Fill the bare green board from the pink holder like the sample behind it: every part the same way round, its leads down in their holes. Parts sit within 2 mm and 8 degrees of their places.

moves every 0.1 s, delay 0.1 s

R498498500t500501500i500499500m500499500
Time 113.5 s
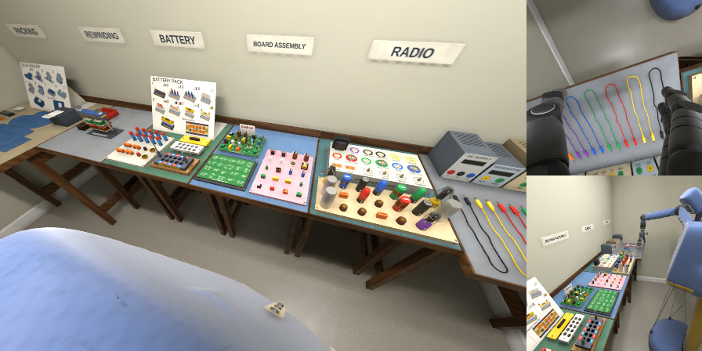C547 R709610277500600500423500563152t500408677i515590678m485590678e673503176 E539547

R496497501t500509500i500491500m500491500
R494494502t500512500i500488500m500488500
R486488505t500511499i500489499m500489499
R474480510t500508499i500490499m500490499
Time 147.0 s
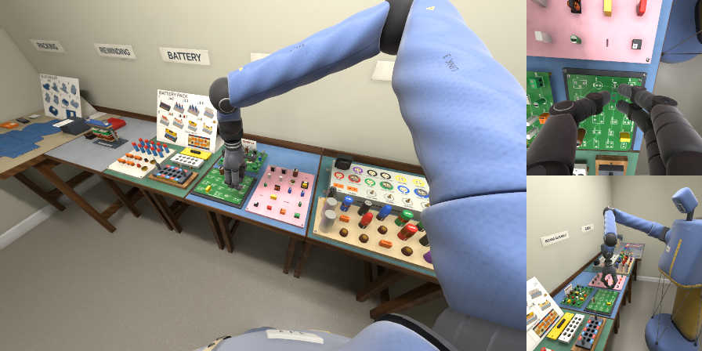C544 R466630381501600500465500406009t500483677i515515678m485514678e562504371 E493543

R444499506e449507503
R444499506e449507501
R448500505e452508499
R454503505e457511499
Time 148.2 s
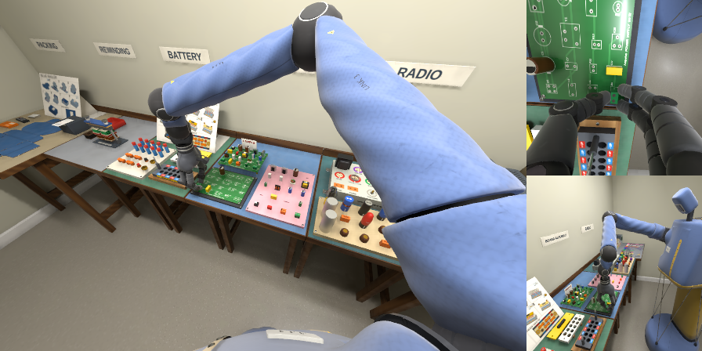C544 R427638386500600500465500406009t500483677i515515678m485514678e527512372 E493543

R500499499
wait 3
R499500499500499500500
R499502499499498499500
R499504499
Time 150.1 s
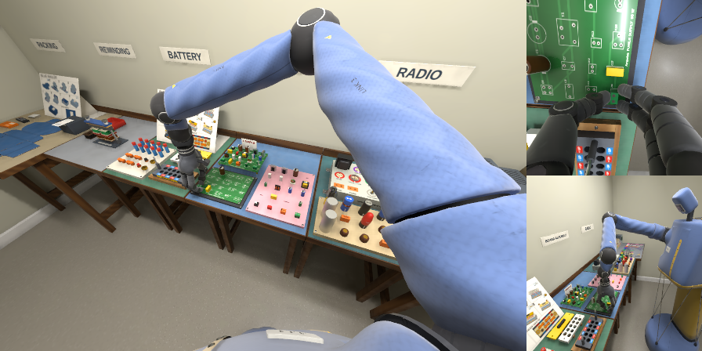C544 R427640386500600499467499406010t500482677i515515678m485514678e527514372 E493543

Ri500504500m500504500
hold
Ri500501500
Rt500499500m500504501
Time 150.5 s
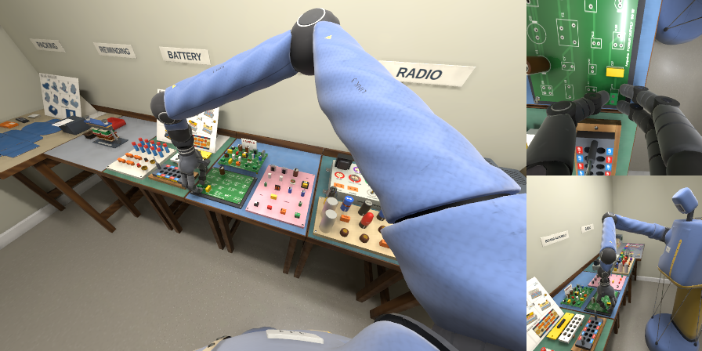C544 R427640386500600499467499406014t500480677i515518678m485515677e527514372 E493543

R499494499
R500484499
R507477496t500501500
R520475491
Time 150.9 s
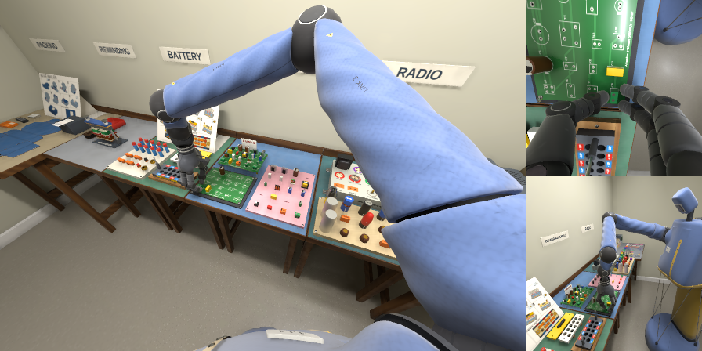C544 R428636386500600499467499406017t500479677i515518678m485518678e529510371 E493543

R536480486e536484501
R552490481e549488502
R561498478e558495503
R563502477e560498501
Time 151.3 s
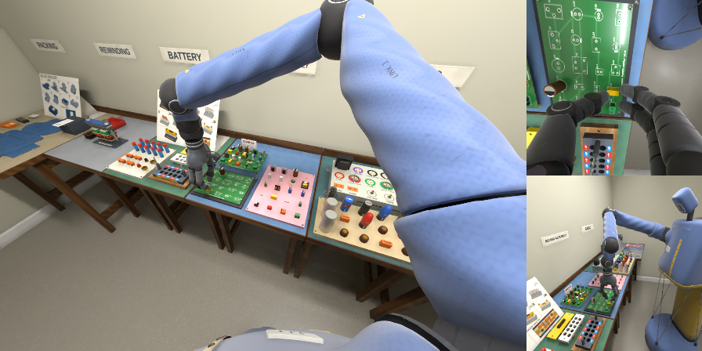C544 R446630380500600500467500406016t500481677i515518678m485519678e550505372 E493543

R563502477499501500500e559498498
R563503476
R563504476
R562506477500500499500e557503491
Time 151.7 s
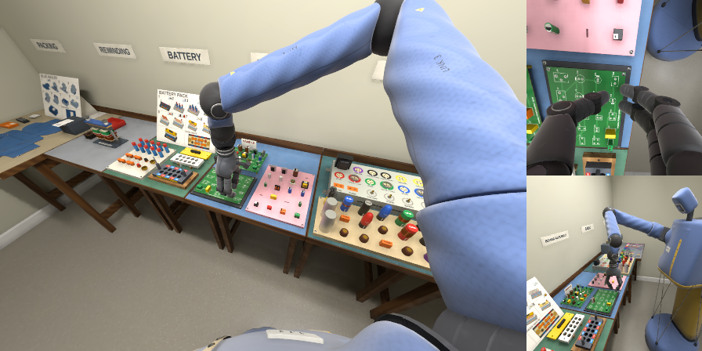C544 R473632370499600500466500406016t500481677i515518678m485519678e577504370 E493543

R558506478e553502489
R550505481e547504489
R540504485499501499500
R527503489
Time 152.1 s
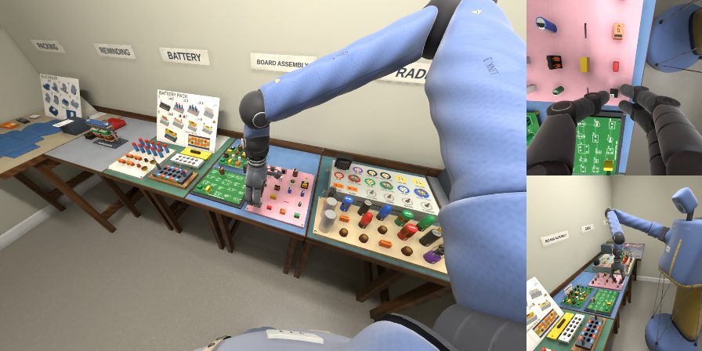C544 R497635361499600501466500406016t500481677i515518678m485519678e598505365 E493543

R515502493
R506502496
R502501498
hold
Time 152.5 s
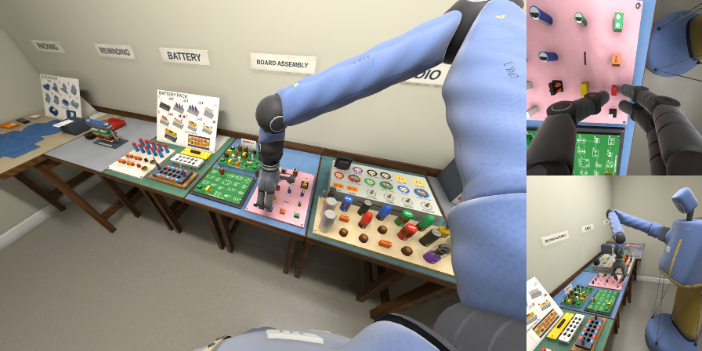C544 R503636359500600500465500406016t500481677i515518678m485519678e602506364 E493543

hold
hold
hold
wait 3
R499503499
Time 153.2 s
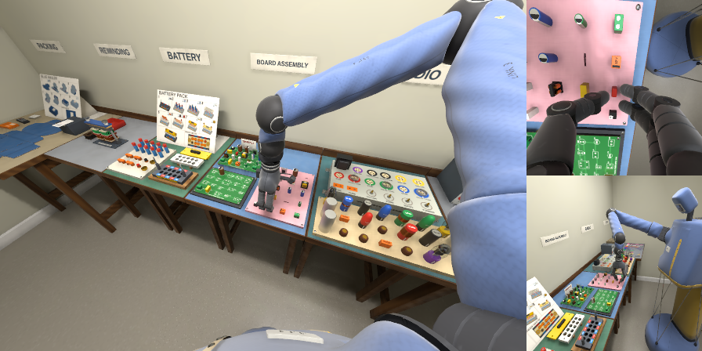C544 R504636359500600500465500406016t500481677i515518678m485519678e602506364 E493543

R499507500501499500500
R499510499
R499511498
R499508499
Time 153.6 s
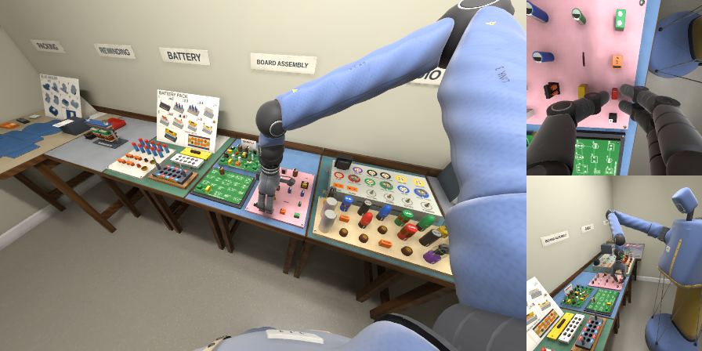C544 R504641359500600500466500406016t500481677i515518678m485519678e601510365 E493543

hold
R499500499
hold
hold
hold
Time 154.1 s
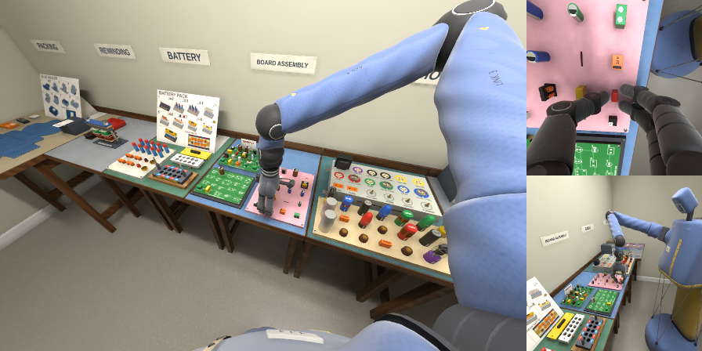C544 R503642359500600500466500406016t500481677i515518678m485519678e601511366 E493543

hold
R500499499t500505500i500494500m500495500
hold
R500499498t500505500i500494500m500495500
Rt500505500i500494500m500494500e501498499
Rt500501499i500498499m500499499
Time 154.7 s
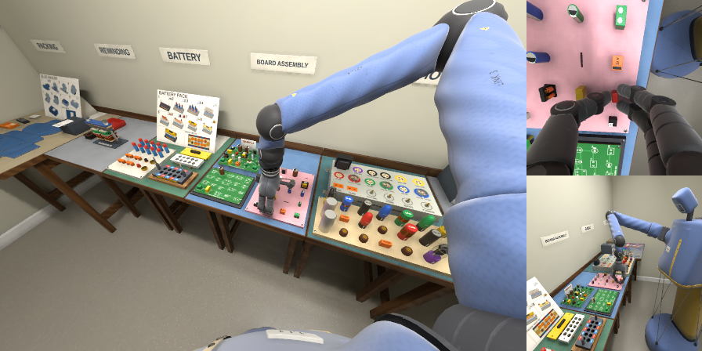C544 R504642359500600500466500406006t500485677i515513679m485514679e601510365 E493543

Rt500504498i500497498m500497498
R499495500
R499487500500499500500t500505498m500497499
R493482503500495500500i500496499
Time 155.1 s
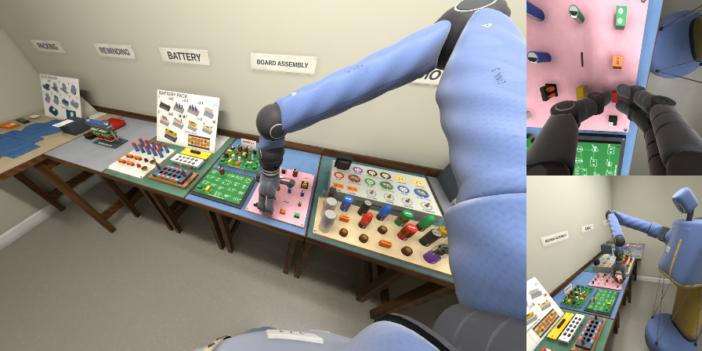C544 R504640359500600500467500406006t500485677i515513678m485513678e601508365 E493543

R483482510500488499500
R470486519500479499500
R457493528500470500500e462493509
R452499532500465500500e454495510
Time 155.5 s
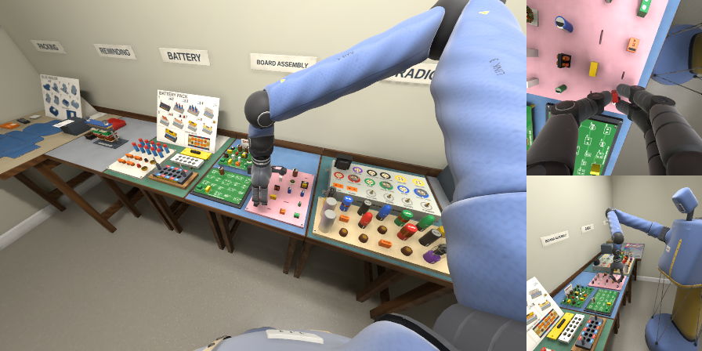C544 R492634367500600500496500400005t500485676i515513678m485514678e589504367 E493543

R450500534500463500500e451497510
R450500534501463500500e451498508
R450501534501463501500e450499506
R450503533501464501500e449500504
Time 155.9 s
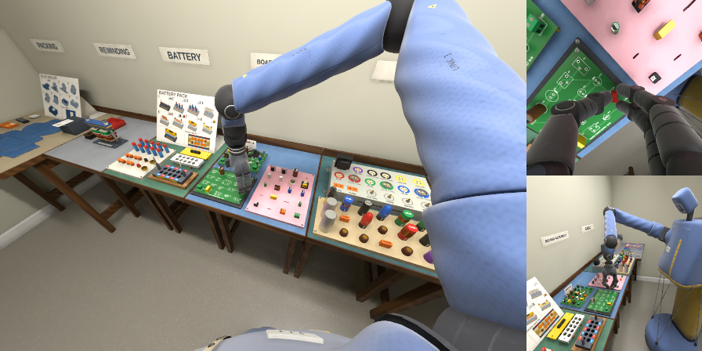C544 R470635382501600499551499414005t500485676i515513678m485514678e566502370 E493543

R451504533501464501500
R454504531501466501500
R459503527501470501500
R468502521502477501500
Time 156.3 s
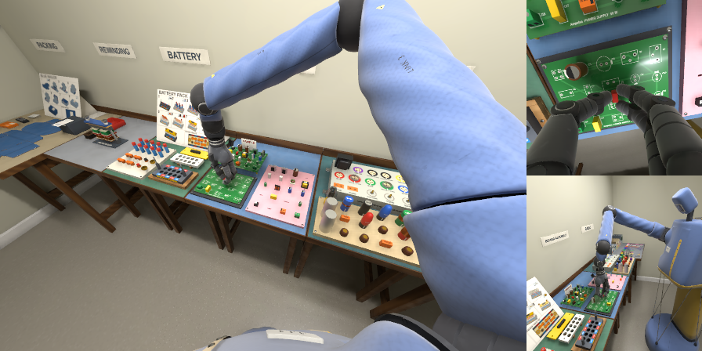C544 R451637396501600499586499449005t500485676i515513678m485514678e545502370 E493543

R478502514502483501500
R488501508501490500500
R494501503
R498500500501499501500
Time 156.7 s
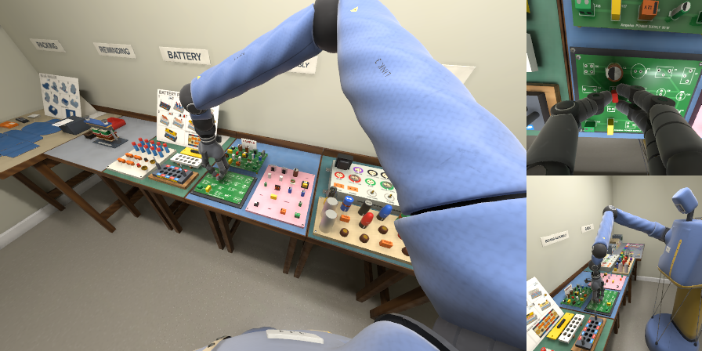C544 R444638401501600500594499465005t500485676i515513678m485514678e537502370 E493543

R499500499
hold
hold
hold
hold
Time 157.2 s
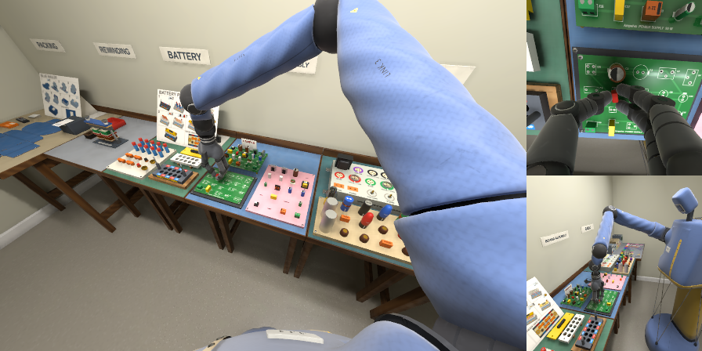C544 R444638401500600500594500465005t500485676i515513678m485514678e537502370 E493543

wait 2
R500499500497506498500
R499499500495511497500
R498500500496510497500
R499501499497507498500
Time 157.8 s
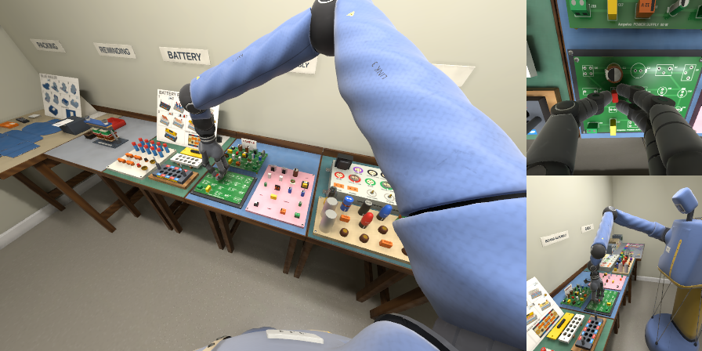C544 R444638401502600496590496456005t500485676i515513678m485514678e535505371 E493543

R499503499e494505501
R499505499
R499504499
hold
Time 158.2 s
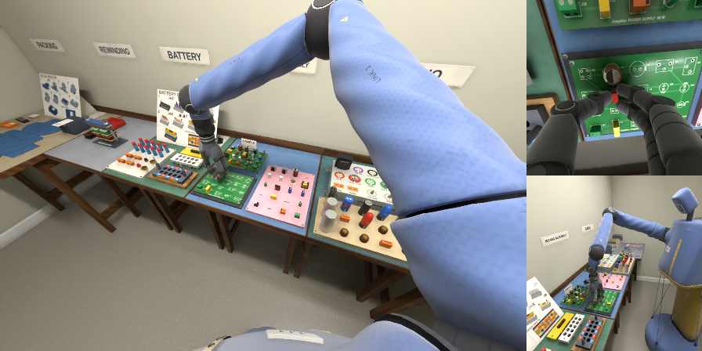C544 R444640401503600493588494452005t500486676i515513678m485514678e534506371 E493543

R500500499
hold
hold
hold
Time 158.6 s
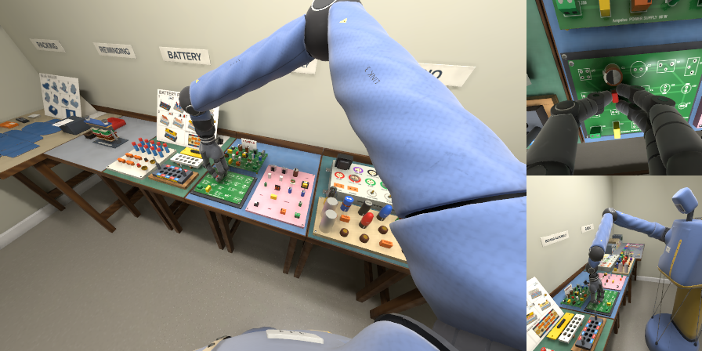C544 R444640401503600494588494452005t500486676i515513678m485514678e534506371 E493543

hold
Rt500502500i500498499m500499500
Rt500501500i500499500m500499500
Rt500498500i500502500m500502500
Rt500497500i500503500m500503500
Rt500495500i500504500m500504500
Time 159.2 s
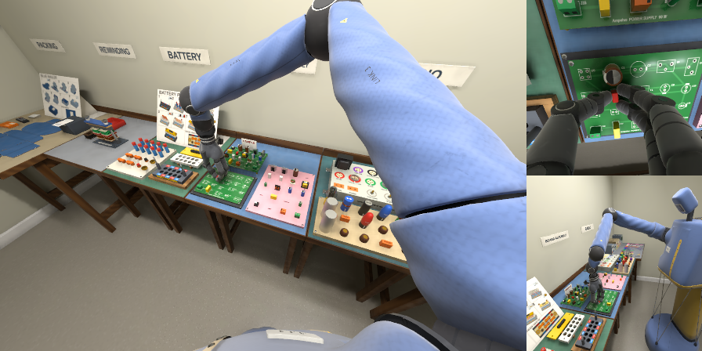C544 R444640401503600494588494452007t500485676i515514679m485515678e534506371 E493543

Rt500491500i500509500m500508500
Rt500486501i500510500m500509500
Rt500486501
Rt500488501
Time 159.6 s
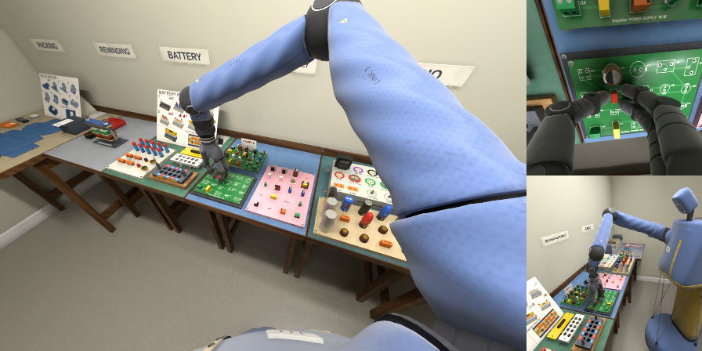C544 R444640401503600494588494452025t500476676i515523679m485523678e534506371 E493543

Ri500502499
R499494499
R500484499500501500500
R507475498500504500500t500503500
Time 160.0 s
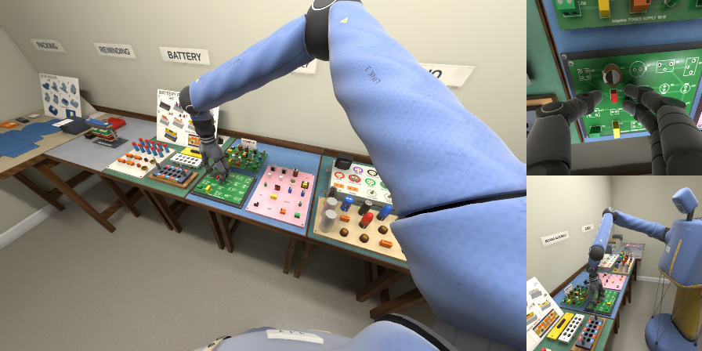C544 R444639401503600494588494452036t500467677i515526678m485525678e535504370 E493543

R519472496500508500500t500506500
R535478495501514500500
R550490494501520500500
R558498493501523500500e560502502
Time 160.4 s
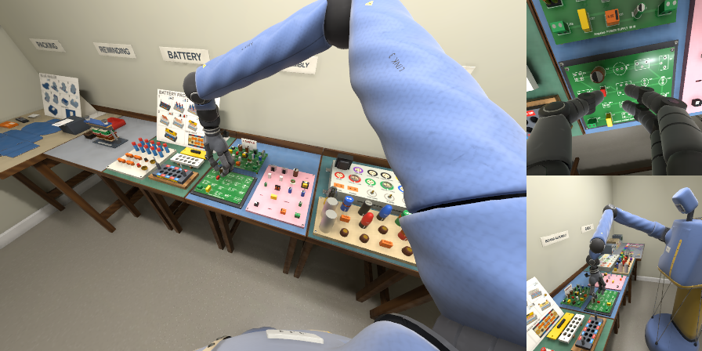C544 R456629400502600495579495439031t500472677i515526678m485525678e553500370 E493543

R561501493500525499500e562503499
R559500492500525499500e561505496
R560501492501524499500e562507493
R560501492501524499500e560507490
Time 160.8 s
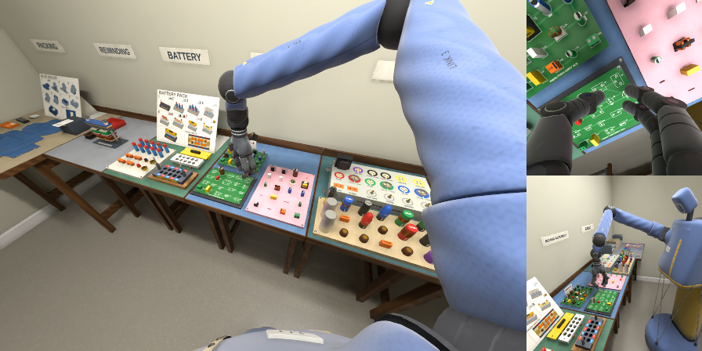C544 R482630397499600496551497414031t500473677i515526678m485525678e581501368 E493543

R561502492501525499500e559508488
R560503493501525499500e557509485
R559503493501524499500e556511483
R559503492500524499500e554510480
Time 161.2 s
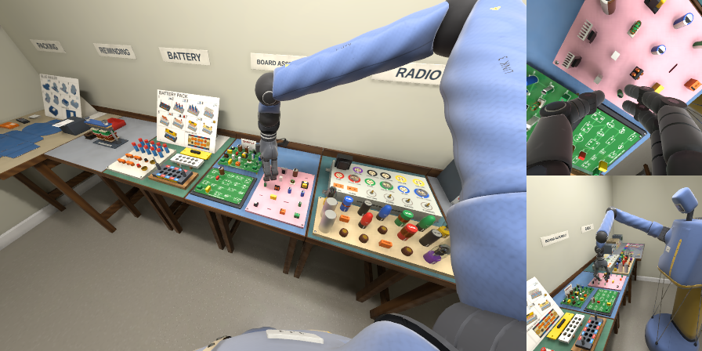C544 R509631394499600498515499401031t500473677i515526678m485525678e607504360 E493543

R559502493500524498500
R555502493500522498500
R547502494501519499500
R537502495501516499500e531507482
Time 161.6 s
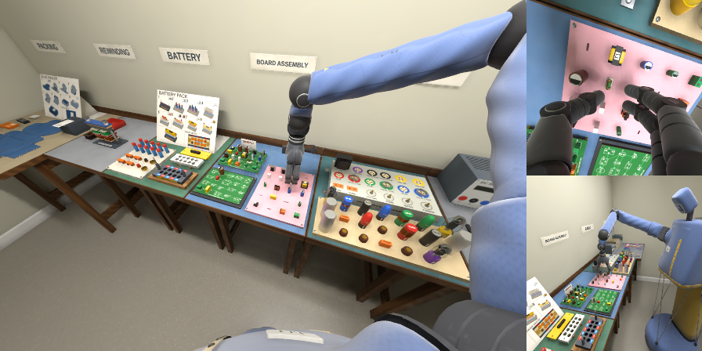C544 R534633391499600499480499402031t500473677i515526678m485525678e629509350 E493543

R525501496500511498500
R514500497500506498500
R506499498
R501499499
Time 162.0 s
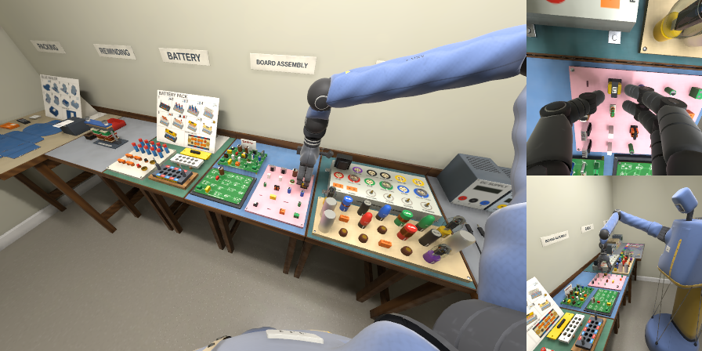C544 R544634390500600500466500406031t500473677i515526678m485525678e635510346 E493543

R500499499500500500500
hold
R499498499
hold
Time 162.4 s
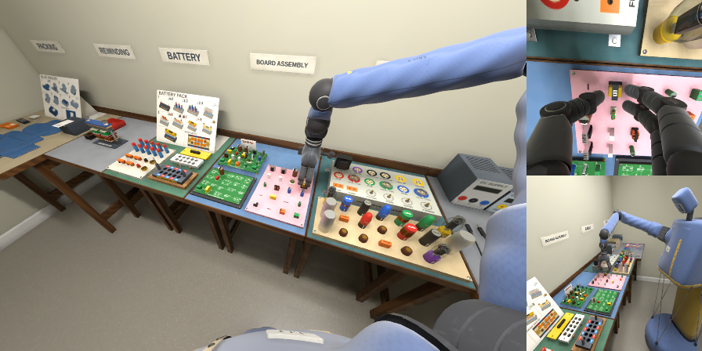C544 R544635390500600500466500406031t500473677i515526678m485525678e635510346 E493543

hold
hold
hold
hold
hold
R499498499
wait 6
R500504498
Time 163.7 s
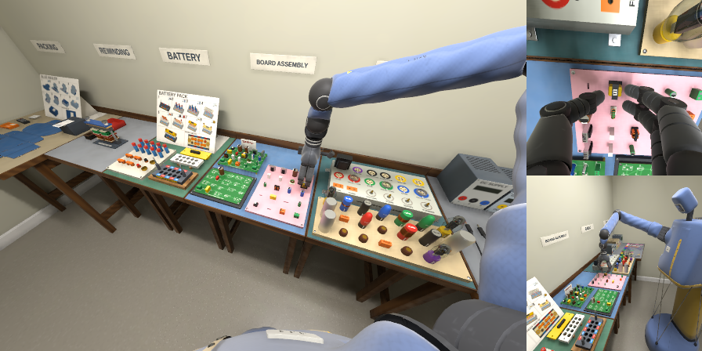C544 R544634390500600500466500406031t500473677i515526678m485525678e635510346 E493543

R501509498500501500500
R501513498
R500513499
R499509499
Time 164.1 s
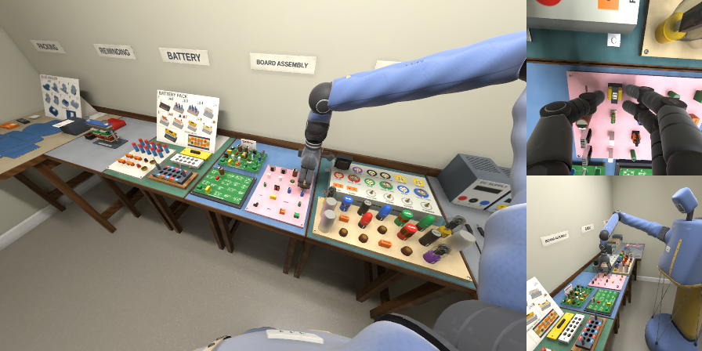C544 R545639390500600500465500406031t500473677i515526678m485525678e635513347 E493543

R498504499
hold
hold
hold
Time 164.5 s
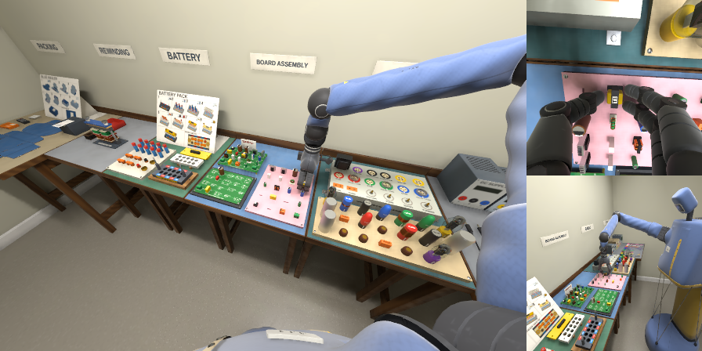C544 R544641390500600500465500406031t500473677i515526678m485525678e635514348 E493543

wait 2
R500499499t500505500i500496500m500495500
hold
R500498498t500505500i500496500m500495500
Rt500505500i500496500m500494500
